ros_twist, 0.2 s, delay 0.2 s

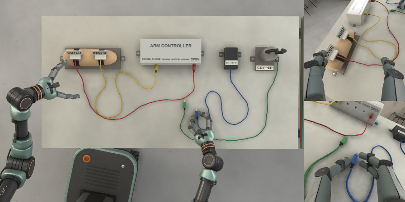R 568 -438 19, 73 35 -59, 59 -76 27, 20, tips 0 -19 145, 12 18 147, -12 18 146. L 616 134 169, 45 -52 -73, -85 -50 -17, 126, tips 0 75 145, 12 -74 147, -12 -74 147. Base. Camera 614 -224 1538, -1 0 -100, 20 -98 -1

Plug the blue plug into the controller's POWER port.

right_twist: {linear: {x: 0.002, y: 0.000, z: -0.001}, angular: {x: 0.00, y: 0.00, z: 0.00}}
right_gripper: {position: 0.008}
right_thumb: {thumb_x: 0.000, thumb_y: 0.011, thumb_z: 0.000}
right_index: {index_x: 0.000, index_y: -0.014, index_z: 0.000}
right_middle: {middle_x: 0.000, middle_y: -0.015, middle_z: 0.000}
left_twist: {linear: {x: 0.000, y: 0.000, z: 0.000}, angular: {x: 0.00, y: 0.00, z: 0.00}}
left_gripper: {position: 0.126}
left_thumb: {thumb_x: 0.000, thumb_y: 0.000, thumb_z: 0.000}
left_index: {index_x: 0.000, index_y: 0.000, index_z: 0.000}
left_middle: {middle_x: 0.000, middle_y: 0.000, middle_z: 0.000}
cmd_vel: {linear: {x: 0.000, y: 0.000}, angular: {z: 0.00}}
